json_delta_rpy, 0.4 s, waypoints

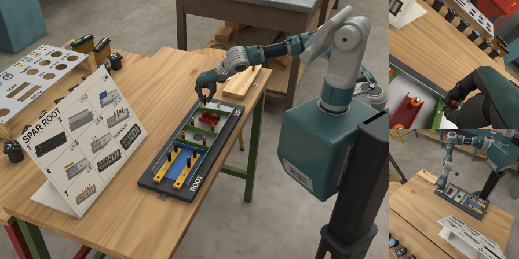R 603 -10 76, 4 3 -100, 86 51 5, 4, tips 15 36 124, 24 53 126, 6 57 125, -10 41 61, -22 40 55. Base. Camera -437 768 1013, 63 -44 -64, -58 -82 0

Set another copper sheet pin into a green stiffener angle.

{"arm": {"position": {"x": -1.5, "y": 0.7, "z": -3.8}, "rotation": {"roll": -0.2, "pitch": -0.4, "yaw": 0.0}, "grip": 0.00, "thumb": {"thumb_x": -0.4, "thumb_y": 4.5, "thumb_z": -1.3}, "index": {"index_x": -0.8, "index_y": -2.5, "index_z": -0.8}, "middle": {"middle_x": 0.3, "middle_y": -2.9, "middle_z": -1.1}, "ring": {"ring_x": 0.0, "ring_y": 0.1, "ring_z": -0.2}, "little": {"little_x": 0.4, "little_y": -0.7, "little_z": 0.6}}}
